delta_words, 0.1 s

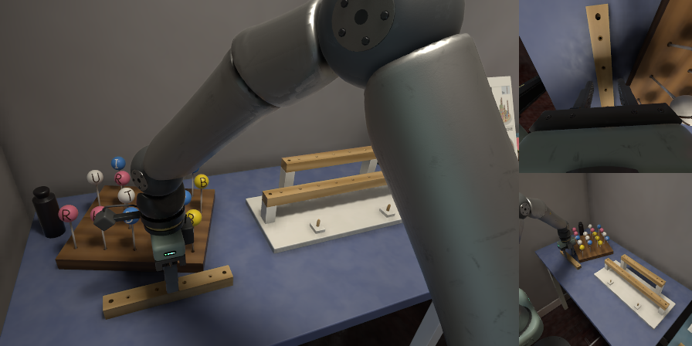R -134 488 423, 0 100 0, -36 0 93, 45. Base. Camera 543, 3 52 85, 100 -6 0

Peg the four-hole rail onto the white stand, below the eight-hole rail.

R down 25 tipaway 0
